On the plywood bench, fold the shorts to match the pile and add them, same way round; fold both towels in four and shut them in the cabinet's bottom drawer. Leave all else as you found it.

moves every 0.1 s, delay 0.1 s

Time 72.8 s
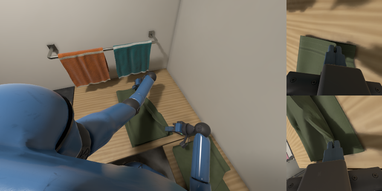C552 R537684321437571530574567496003e555656227 L478684413438575522578558523004e482626327 E525552

R503507500499501502500 L502504501498499503500
hold
hold
hold
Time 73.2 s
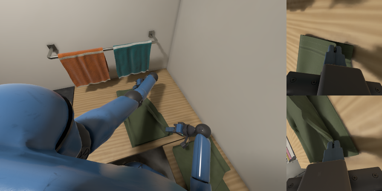C552 R538686321435570530572569494003e555656227 L479686414435573519576561523004e486617333 E525552

hold
hold
R501500500500499501500 L500500500
R503500501499499502500 L501500500
R505500501499498502500 L502500500501500501500
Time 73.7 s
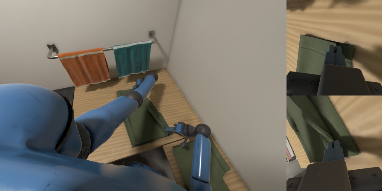C552 R538686321434569530571570494003e555656227 L479686414435573519576561523004e486617333 E525552

R506500502499497503500 L503500500
R507500503499497504500 L503500500501501500500
R508500503499497504500 L503500500501501500500
R508500502499496503500 L503500500501501501500
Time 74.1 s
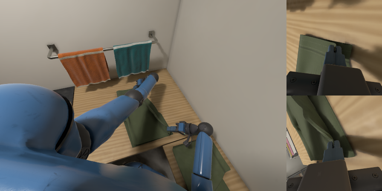C552 R541686322430567526568573496003e557655231 L480686414435573520576561523004e487617333 E525552

R507500502500497503500 L503499500
R505500501500498503500 L502500500501501500500
R504500500
R502499500499499500500 L500499500
